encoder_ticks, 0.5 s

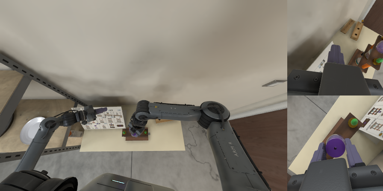R joints 69 5 -101 101 -69 -6 33, 243 84 327, -30 18 -94, 50 87 0, 47. L joints -37 39 26 116 -56 8 26, 350 318 372, 56 -66 -50, -77 -64 0, 0. Torso joints 688. Base. Head 11 66. Camera 218 11 1038, 40 8 -91, 19 -98 0
2836,2105,898,3198,1260,1983,2425,47,1624,2494,2342,3370,1409,2142,2345,0,688,0,0,2048,2174,2798

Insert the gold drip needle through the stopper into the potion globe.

2851,2110,906,3211,1253,1995,2435,57,1625,2493,2340,3368,1409,2141,2344,0,689,0,0,2048,2173,2798
